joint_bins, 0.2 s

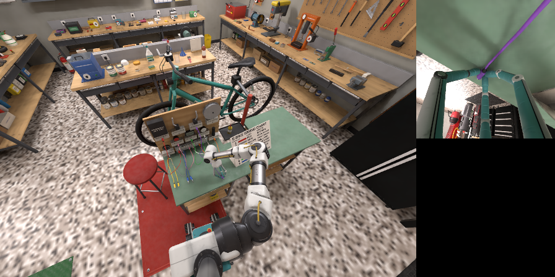R joints 81 38 -119 97 93 -83 130, 404 -274 14, -41 -25 -88, 35 -93 10, 8, tips 0 -21 199, 4 2 200, -5 2 200. Torso joints 484. Base. Camera 10 -28 1163, 57 -17 -80, -30 -95 -1

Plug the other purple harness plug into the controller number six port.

128 128 128 128 128 128 128 29 128 138 124 116 121 121 140 121 121 128 128 128 128
